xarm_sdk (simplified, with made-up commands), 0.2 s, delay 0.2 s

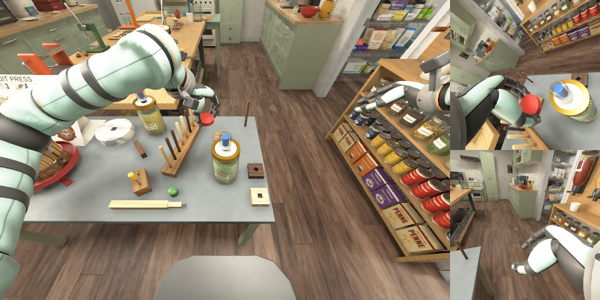R 488 -350 316, 41 50 -77, 77 -64 0, 19, tips 13 18 104, 13 61 105, 6 36 62. L 493 51 271, 1 1 -100, -81 59 0, 39, tips 13 -12 104, 20 -63 105, 5 -64 105. Base. Head 0 42. Camera 154 -1 540, 63 0 -77, 0 -100 0
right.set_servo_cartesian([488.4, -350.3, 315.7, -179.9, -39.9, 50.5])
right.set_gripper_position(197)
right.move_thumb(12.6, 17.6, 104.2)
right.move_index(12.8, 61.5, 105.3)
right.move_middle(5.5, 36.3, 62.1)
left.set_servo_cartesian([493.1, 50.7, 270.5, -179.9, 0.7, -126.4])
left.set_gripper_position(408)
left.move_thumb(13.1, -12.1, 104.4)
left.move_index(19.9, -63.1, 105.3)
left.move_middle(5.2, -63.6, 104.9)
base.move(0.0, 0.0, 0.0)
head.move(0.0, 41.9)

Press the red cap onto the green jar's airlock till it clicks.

right.set_servo_cartesian([488.3, -351.0, 315.4, -179.9, -39.9, 50.5])
right.set_gripper_position(202)
right.move_thumb(12.7, 17.4, 104.3)
right.move_index(12.8, 60.8, 105.2)
right.move_middle(5.5, 36.8, 61.6)
left.set_servo_cartesian([464.3, -3.8, 266.9, -180.1, 0.0, -127.6])
left.set_gripper_position(251)
left.move_thumb(13.8, -25.4, 102.5)
left.move_index(19.1, -56.4, 104.3)
left.move_middle(5.2, -56.7, 103.2)
head.move(-0.2, 41.9)
